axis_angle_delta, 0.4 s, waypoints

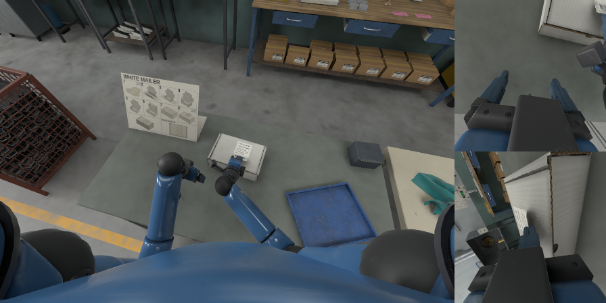R 522 -55 96, 80 -28 -53, -50 18 -85, 0. L 414 147 142, 26 -9 -96, -33 -94 0, 88. Base. Head 0 58. Camera 99 0 841, 53 0 -85, 0 -100 0

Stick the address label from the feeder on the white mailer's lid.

right position: -1.1 0.3 0.6; rotation: 0.14 0.99 0.05 0.9; gripper: 1.2
left position: 0.0 0.0 0.0
base: 0.0 0.0 0.0
